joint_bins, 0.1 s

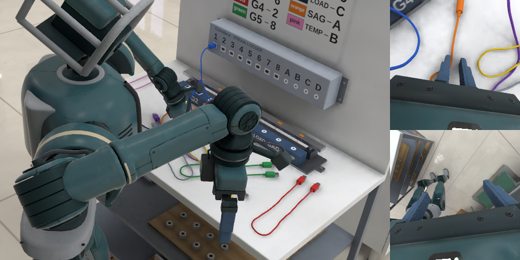R joints 7 123 20 109 -49 102 -153, 312 -366 412, 0 0 -100, 0 -100 0, 110. L joints 56 102 -98 119 -127 22 31, 333 455 17, 50 -6 -86, -14 -99 -1, 18. Torso joints 485. Base. Camera 171 -1109 1090, 9 82 -56, 100 -5 8

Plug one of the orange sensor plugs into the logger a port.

128 128 128 128 128 128 128 255 127 131 132 131 134 130 123 51 128 128 128 128
